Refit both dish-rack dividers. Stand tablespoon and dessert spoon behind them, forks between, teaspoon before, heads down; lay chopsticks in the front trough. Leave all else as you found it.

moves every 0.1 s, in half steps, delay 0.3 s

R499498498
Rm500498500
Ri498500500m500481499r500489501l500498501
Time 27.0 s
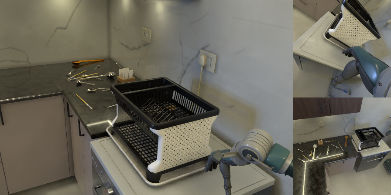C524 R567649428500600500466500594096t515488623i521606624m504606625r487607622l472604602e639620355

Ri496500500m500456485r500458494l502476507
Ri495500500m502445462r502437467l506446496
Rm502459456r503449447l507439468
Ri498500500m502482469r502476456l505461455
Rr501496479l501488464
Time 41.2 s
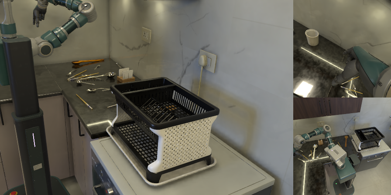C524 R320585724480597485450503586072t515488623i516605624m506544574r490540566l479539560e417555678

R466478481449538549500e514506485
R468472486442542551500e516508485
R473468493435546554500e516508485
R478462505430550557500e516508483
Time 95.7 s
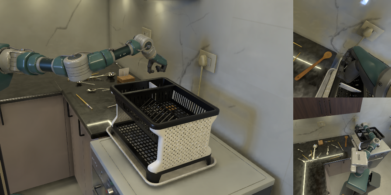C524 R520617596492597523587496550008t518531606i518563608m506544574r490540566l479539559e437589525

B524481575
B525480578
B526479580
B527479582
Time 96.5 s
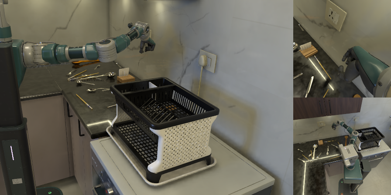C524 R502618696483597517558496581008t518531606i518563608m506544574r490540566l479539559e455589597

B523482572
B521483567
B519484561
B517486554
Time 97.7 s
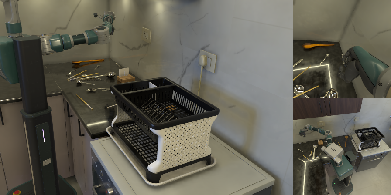C524 R426618793477597506510496599008t518531606i518563608m506544574r490540566l479539559e435589684

R518516478500530500500t499494501i499506499
R526524471500544500500
R529530468500554500500t499497500i499503500
R531532466500558500500
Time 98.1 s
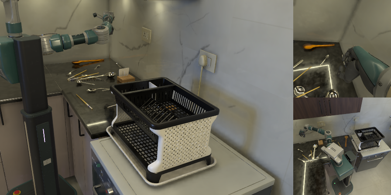C524 R426618792477597507513496599009t518530606i518564608m506544574r490540566l479539559e436589683

R531534468498560501500
R530534470498560501500
R530534470498560500500
R532534469498560500500
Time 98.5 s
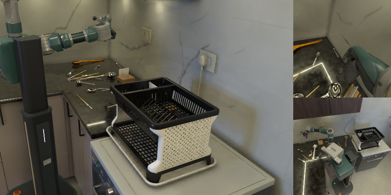C524 R432624787482597515548495587017t517525606i517569607m506544574r490540566l479539559e438582674

R530534470498560501500
R530534470500560502500e494506523
R530534470500560500500
R532534471498560500500
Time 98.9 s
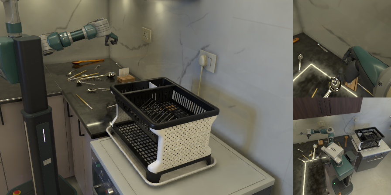C524 R440632781490597520581496558016t517525606i517569607m506544574r490540566l479539559e437576672

R532534473498560501500
R530534472498560501500
R530534470498560500500
R532534471498560500500
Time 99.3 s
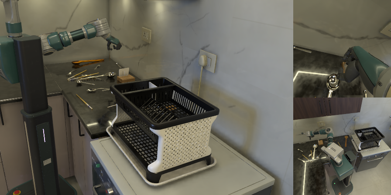C524 R448639775499597523598497517016t517525606i517569607m506544574r490540566l479539559e436577677

R532532471500560502500
R532534471500558502500
R532534471498558501500
R532532473498560501500
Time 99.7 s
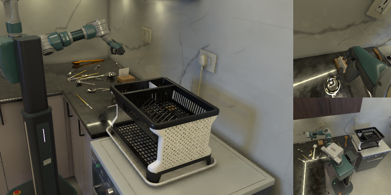C524 R455647769508598520596497473016t517525606i517569607m506544574r490540566l479539559e433580684

R532532473500558500500
R527526476500546500500
R519518482500534500500
R507508489500520500500
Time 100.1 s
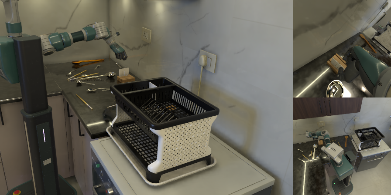C524 R463654763515598514575498434016t517525606i517569607m506544574r490540566l479539559e430586692

R501502494
hold
hold
hold
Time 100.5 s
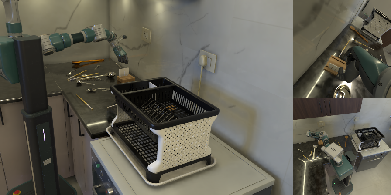C524 R468659759518598510555498416016t517525606i517569607m506544574r490540566l479539559e428590697

R498520500497500503500
R498540500496502507500
R496548499496502507500
R497546497
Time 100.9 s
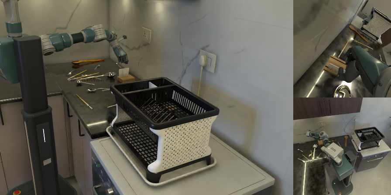C524 R468659759518598510555498416017t517525606i517569607m506544574r490540566l479539559e427590697

R497542497
R499536498t501503500i500498500
R499522498t501505500i501495500
R497508495
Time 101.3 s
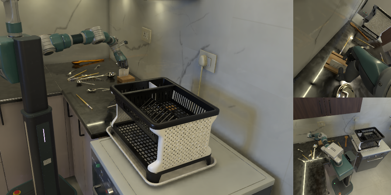C524 R468670759514599507554498416016t517525606i517569607m506544574r490540566l479539559e425594701

Ri500495500
Ri500495500
R499498498t500501500i500495500
Rt500502500i501495500
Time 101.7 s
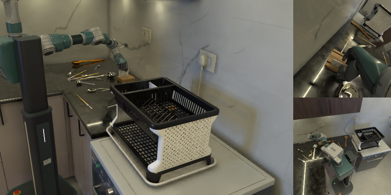C524 R468674759514599507554498416010t517529606i518565607m506544574r490540566l479539559e423596703

Rt500503500i501495500
Rt500504500i501495500
Rt500504500i500495500
Rt500503500i500495500
